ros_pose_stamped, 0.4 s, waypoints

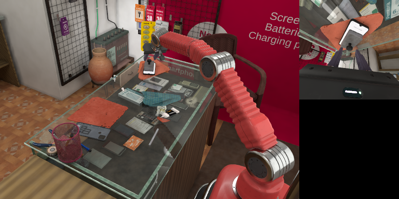R 779 -497 83, 46 -48 -75, 72 69 0, 51. Camera 124 761 772, 37 -73 -58, -88 -48 4
pose: {position: {x: 0.7793, y: -0.4972, z: 0.0829}, orientation: {x: 0.369, y: 0.859, z: -0.138, w: 0.327}}
gripper: {position: 0.0512}

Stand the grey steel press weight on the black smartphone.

pose: {position: {x: 0.7398, y: -0.4695, z: 0.1340}, orientation: {x: 0.369, y: 0.859, z: -0.138, w: 0.327}}
gripper: {position: 0.0671}
